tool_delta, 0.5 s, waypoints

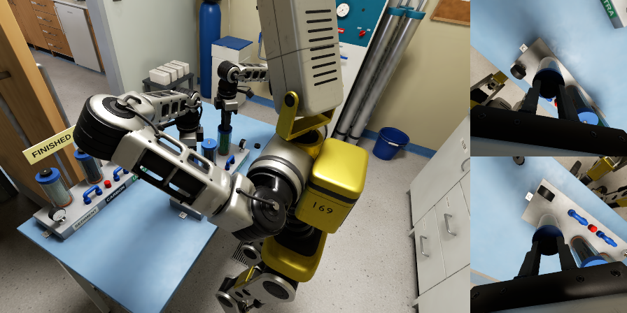R 5 529 798, 0 100 0, 34 0 -94, 28. L -106 529 585, 0 100 0, -14 0 99, 28. Base. Camera 717, 5 66 75, 100 -8 0

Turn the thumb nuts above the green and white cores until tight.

R500500500500500609472 L500500500500500623473 B500500500
